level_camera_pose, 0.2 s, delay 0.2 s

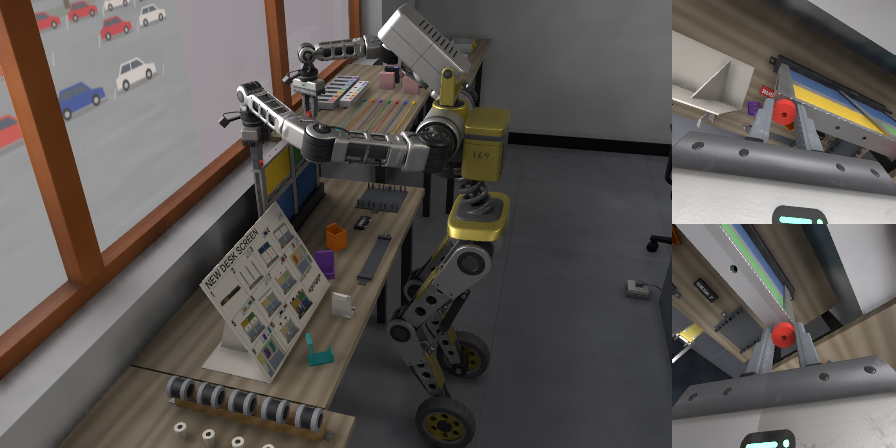R -120 721 2062, 0 100 0, -75 0 66, 27. L -261 721 1645, -1 100 0, 13 0 99, 27. Base. Camera 1055, -2 50 87, 100 4 0
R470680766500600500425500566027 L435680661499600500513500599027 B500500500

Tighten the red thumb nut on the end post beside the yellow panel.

R470680766500600500447500585020 L435680661499600500540500591020
